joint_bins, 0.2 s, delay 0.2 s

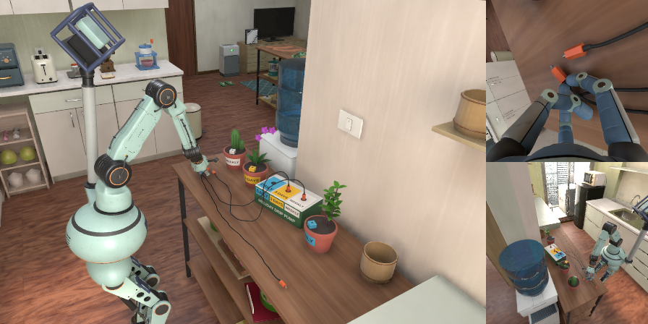R joints -13 29 126 124 23 37, 464 199 15, 40 45 -80, -69 -43 -59, 14, tips 0 28 102, 11 1 143, -5 -2 140. Torso joints 284. Base. Camera -182 -1401 1017, 42 77 -48, 88 -48 1

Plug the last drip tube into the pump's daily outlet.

129 115 130 103 123 155 20 128 128 128 128 128 128 128 128 128 128 128 128 128
